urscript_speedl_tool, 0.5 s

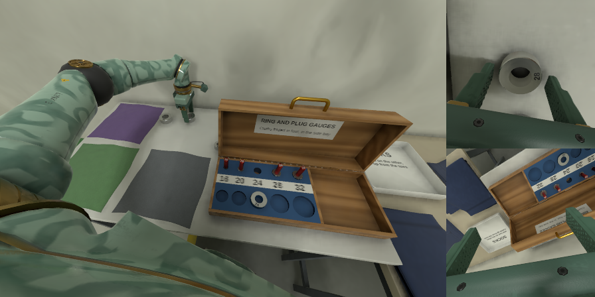R 268 -20 49, 4 99 12, -92 -1 39, 110. L -161 451 560, -1 100 0, -15 0 -99, 66. Base. Head 23 52. Camera 480, 0 78 62, 100 0 0

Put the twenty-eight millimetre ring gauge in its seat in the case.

speedl(in_tool([0.000, 0.000, 0.000, 0.00, 0.00, 0.00]), a=5) # right
rq_move(0) # right
speedl(in_tool([0.000, 0.000, 0.014, 0.00, 0.00, 0.00]), a=5) # left
rq_move(194) # left
set_base([0.000, 0.000, 0.000])
set_head([0.00, 0.00])
